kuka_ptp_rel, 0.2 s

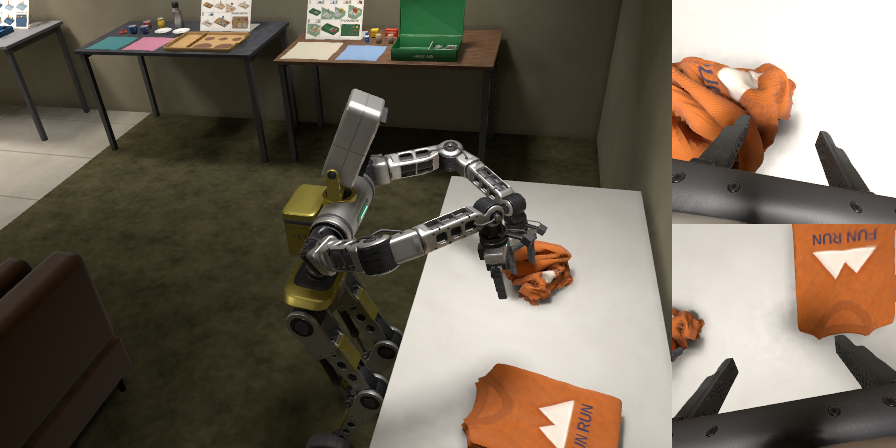R joints 126 34 -112 78 110 -84 40, 544 -201 1114, 25 0 -97, 0 -100 0, 110. L joints 97 29 -108 73 98 -61 5, 589 135 902, 23 -18 -96, -61 -79 0, 75. Torso joints 381. Base. Camera 573 -1414 2133, -30 77 -57, 95 31 -9

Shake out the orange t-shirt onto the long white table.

R: PTP_REL {A1 -0.06, A2 -0.04, A3 -0.01, A4 -0.12, A5 0.01, A6 0.01, A7 -0.07}
L: PTP_REL {A1 -2.33, A2 -1.61, A3 -0.02, A4 -2.13, A5 -0.94, A6 1.48, A7 -0.20}
